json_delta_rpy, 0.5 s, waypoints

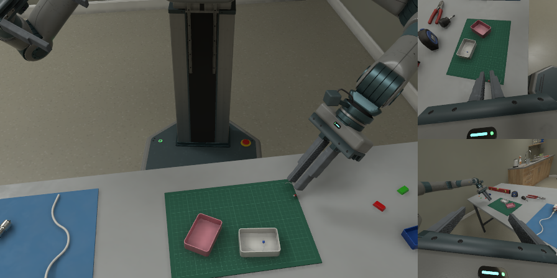R 447 -284 297, 37 88 -28, 82 -46 -35, 128. L 688 240 60, 27 -52 -81, -89 -46 0, 15. Camera 1254 59 731, -72 -2 -70, -3 100 1

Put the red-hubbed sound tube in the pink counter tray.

{"right": {"position": {"x": -0.1, "y": -0.2, "z": 0.0}}, "left": {"position": {"x": -0.6, "y": 0.4, "z": -41.2}, "rotation": {"roll": 0.0, "pitch": 0.4, "yaw": -2.4}}}
